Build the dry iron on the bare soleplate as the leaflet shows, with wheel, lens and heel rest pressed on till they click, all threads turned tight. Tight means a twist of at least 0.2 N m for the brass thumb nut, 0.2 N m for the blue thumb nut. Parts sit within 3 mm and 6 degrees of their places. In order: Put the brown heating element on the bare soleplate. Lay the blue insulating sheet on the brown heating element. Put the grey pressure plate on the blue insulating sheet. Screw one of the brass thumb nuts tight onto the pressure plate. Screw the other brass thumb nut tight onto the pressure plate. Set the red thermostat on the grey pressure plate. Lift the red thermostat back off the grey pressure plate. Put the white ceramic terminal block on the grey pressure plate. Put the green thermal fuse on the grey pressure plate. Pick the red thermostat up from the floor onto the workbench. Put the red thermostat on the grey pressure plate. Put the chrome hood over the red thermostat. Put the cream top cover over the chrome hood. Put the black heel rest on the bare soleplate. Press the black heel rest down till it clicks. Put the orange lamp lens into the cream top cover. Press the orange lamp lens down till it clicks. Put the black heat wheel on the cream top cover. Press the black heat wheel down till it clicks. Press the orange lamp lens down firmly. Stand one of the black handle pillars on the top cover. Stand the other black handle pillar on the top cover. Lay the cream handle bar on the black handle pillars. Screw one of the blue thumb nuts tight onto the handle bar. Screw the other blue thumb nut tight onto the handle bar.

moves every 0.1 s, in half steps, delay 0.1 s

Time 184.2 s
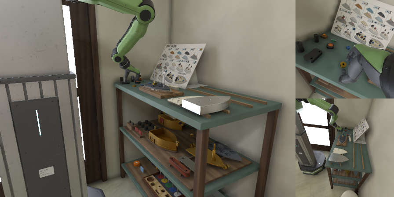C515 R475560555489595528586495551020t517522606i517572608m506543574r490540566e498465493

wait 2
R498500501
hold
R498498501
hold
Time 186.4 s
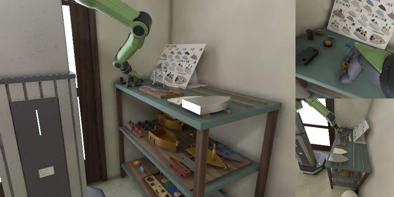C515 R479568558492596528590495544017t517524606i517570608m506543574r490540566e494481484

Rt500503501i501495500
Ri500495500
Ri500495500
Rt499503500i500494500
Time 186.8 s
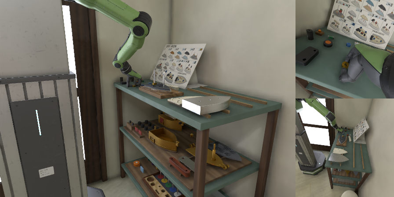C515 R479568558492596528590495544011t518527606i518564608m506543574r490540566e494481484

Rt499500500i500498499
Rt500503498i501496497m500501498r500500499
Rt500506498i501494496m501500497r500500497
Rt500507497i501493496m501500497
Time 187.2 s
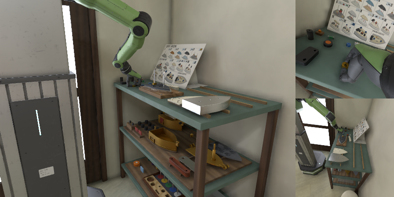C515 R479568558492596528590495544010t518528606i518562608m506543573r490540566e494481484

Rt500507497i502491496m500500497r500500497
Rt500507497m500500497r500500497
Rm500500497
Rm500500497r500500497
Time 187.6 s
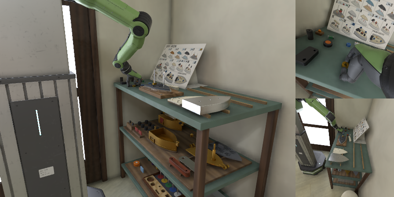C515 R479568558492596528590495544009t518529606i518563608m506543569r490540562e494481484

hold
R501498502500498500500m500500497r500501497
R501496502
R501492502500496500500t500505498i501492497m500500497
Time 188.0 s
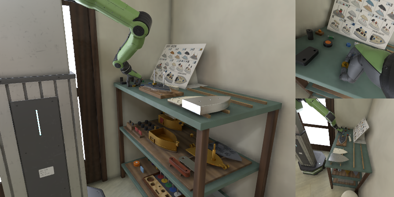C515 R479568558492596528589495545009t518529607i519563608m506543566r490541558e494480484

R500488500500492500500t499502499i500494498m500501498r500501499
R500484500500490500500i500495498
R500482500500490500500m500501501
R500474500500490500500r500501501
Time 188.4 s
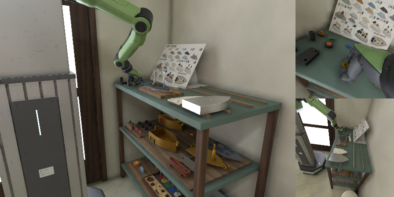C515 R479565559490596528587494550009t518529607i518563609m506544563r490542557e497473488

R495464497502492499500
R477454488503500495500
R459446477505510490500
R452438469508516487500t500502498i501494497
